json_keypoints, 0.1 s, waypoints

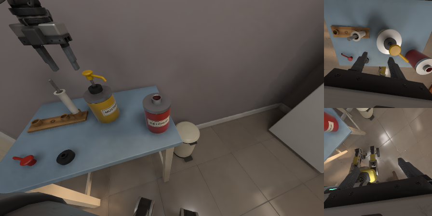R 231 -219 375, 0 0 -100, 6 -100 0, 110. L 414 425 284, 0 -1 -100, 31 -95 1, 60. Base. Camera 120 17 443, 70 15 -70, 21 -98 0
{"right": {"points": [230.8, -219.6, 494.8, 226.6, -154.6, 374.9, 234.9, -284.3, 374.7]}, "left": {"points": [413.9, 426.3, 404.4, 426.3, 387.6, 284.7, 401.3, 463.0, 284.1]}, "base": [0.0, 0.0, 0.000]}

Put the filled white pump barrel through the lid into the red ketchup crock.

{"right": {"points": [231.1, -219.3, 494.7, 226.8, -154.3, 374.8, 235.1, -284.1, 374.6]}, "left": {"points": [407.1, 497.8, 387.2, 424.3, 462.2, 267.1, 389.1, 533.5, 267.3]}}
